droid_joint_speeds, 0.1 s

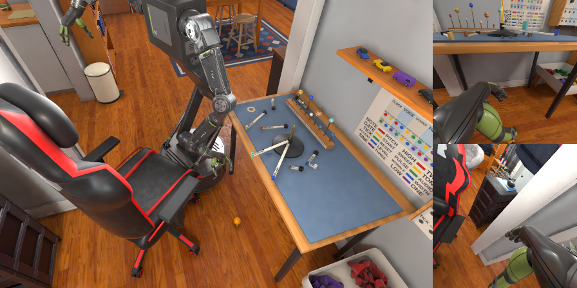R joints -1 120 8 136 83 -50 61, 381 -290 1112, 0 0 -100, 100 0 0, 96, tips 15 -12 123, 21 106 124, 4 106 125, -13 107 122, -28 104 102. L joints 4 38 -64 64 21 -90 -140, 130 468 577, 13 61 -78, 95 -30 -7, 64, tips 15 -7 124, 24 -86 125, 7 -86 125, -10 -40 66, -21 -39 59. Torso joints 462. Base. Camera 648 992 1604, -45 -50 -74, -74 67 -1

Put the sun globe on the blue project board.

[0.00, 0.00, 0.00, 0.00, 0.00, 0.00, 0.00, 0.00, 0.000, 0.000, 0.000, 0.000, 0.000, 0.000, 0.000, 0.000, 0.000, 0.000, 0.000, 0.000, 0.000, 0.000, 0.000, 0.09, -0.22, -0.33, -0.87, -0.49, 0.72, -0.18, 0.34, 0.000, 0.000, 0.000, 0.000, 0.000, 0.000, 0.000, 0.000, 0.000, 0.000, 0.000, 0.000, 0.000, 0.000, 0.000, 0.000, 0.000, 0.000, 0.00]
